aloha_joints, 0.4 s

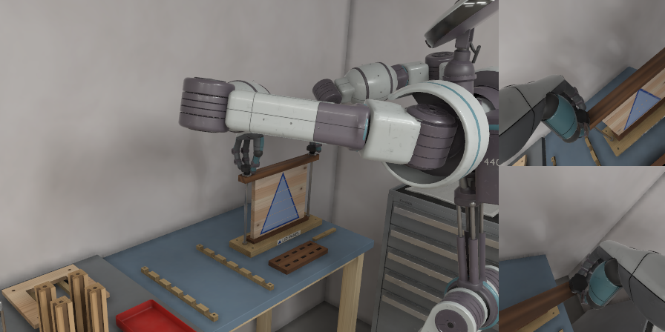R joints 108 52 -106 115 57 -95 116, 656 -271 318, 1 1 -100, 63 -78 -1, 24, tips 7 36 150, 30 83 155, 6 78 152. L joints 109 44 -108 116 54 -61 73, 663 79 319, 1 0 -100, -98 20 -1, 31, tips 21 -33 152, 31 -83 154, 6 -86 154. Torso joints 555. Base. Camera -469 1262 894, 65 -68 -33, -72 -70 3
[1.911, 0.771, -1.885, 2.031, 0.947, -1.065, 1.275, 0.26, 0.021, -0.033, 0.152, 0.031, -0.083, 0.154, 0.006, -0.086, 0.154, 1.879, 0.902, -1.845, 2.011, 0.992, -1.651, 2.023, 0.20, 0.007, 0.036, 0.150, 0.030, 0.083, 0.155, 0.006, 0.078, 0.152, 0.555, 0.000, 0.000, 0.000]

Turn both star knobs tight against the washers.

[1.916, 0.792, -1.895, 2.019, 0.985, -0.980, 1.151, 0.13, 0.024, -0.061, 0.144, 0.030, -0.067, 0.150, 0.007, -0.076, 0.151, 1.879, 0.875, -1.849, 1.989, 1.004, -1.665, 2.046, 0.10, 0.022, 0.037, 0.152, 0.029, 0.079, 0.154, 0.006, 0.082, 0.154, 0.556, 0.000, 0.000, 0.001]
